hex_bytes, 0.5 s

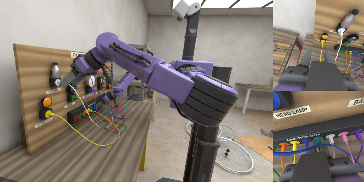R -274 349 961, -75 64 16, 21 1 98, 19. L -252 95 501, -75 64 16, 21 0 98, 45. Base. Camera 435, 1 22 97, 100 -6 0

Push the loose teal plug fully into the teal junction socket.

8067FA80E800800800FFF800800800800800800862800800800
